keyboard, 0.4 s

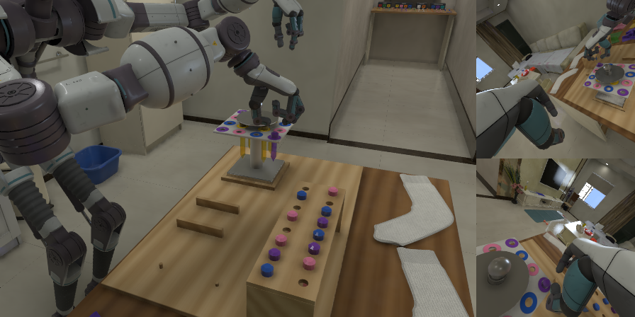R 97 361 888, 3 100 0, 100 -3 -2, 14, tips 25 33 133, 26 81 135, 9 55 81. L 161 225 1294, 1 100 0, -63 1 78, 17, tips 22 -32 153, 23 -85 155, 9 -54 93. Base. Camera 571, 0 45 89, 100 1 0

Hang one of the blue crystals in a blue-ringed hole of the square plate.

R> d18 f6 s98 e16 z3 thumb 0 2 -1 middle 0 1 7 L> x1
